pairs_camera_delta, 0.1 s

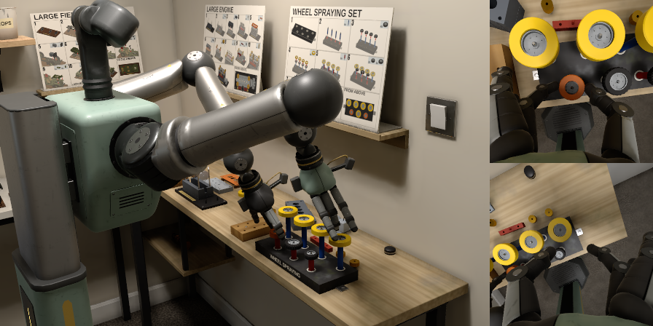R 200 132 1332, 34 88 33, 20 27 -94, 49, tips 0 -34 145, 23 102 129, 0 33 147, -23 98 133. L 83 179 1515, 43 81 41, 33 29 -90, 39, tips 0 30 145, 23 -91 138, 0 -27 147, -23 -92 137. Base. Camera 718, -5 -95 -31

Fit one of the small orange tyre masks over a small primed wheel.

R: position x=+0 y=+0 z=+0 rotation rx=-0.1 ry=+0.0 rz=+0.0 grip=+1 thumb thumb_x=+0 thumb_y=+0 thumb_z=+0 index index_x=+0 index_y=+0 index_z=+0 middle middle_x=+0 middle_y=+0 middle_z=+0 ring ring_x=+0 ring_y=+5 ring_z=-5 | L: position x=+0 y=-1 z=+0 grip=+1 thumb thumb_x=+0 thumb_y=+1 thumb_z=+0 index index_x=+0 index_y=+0 index_z=-1 middle middle_x=+0 middle_y=-1 middle_z=+0 ring ring_x=+0 ring_y=+0 ring_z=+0 | base forward=+0 left=+0 turn_left=+0.0
